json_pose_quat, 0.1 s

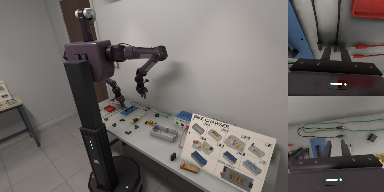R 415 -208 944, 31 1 -95, -34 -93 -13, 28. L 446 69 796, 24 -10 -97, 37 93 0, 28. Base. Camera -863 -822 1586, 82 39 -41, 39 -92 -9
{"right": {"position": [0.415, -0.208, 0.944], "rotation": [0.036, -0.971, 0.180, -0.155], "gripper": 0.028}, "left": {"position": [0.446, 0.069, 0.796], "rotation": [0.126, 0.187, 0.974, -0.026], "gripper": 0.028}, "base": [0.000, 0.000, 0.000]}

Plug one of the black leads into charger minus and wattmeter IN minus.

{"left": {"position": [0.445, 0.069, 0.794], "gripper": 0.000}}
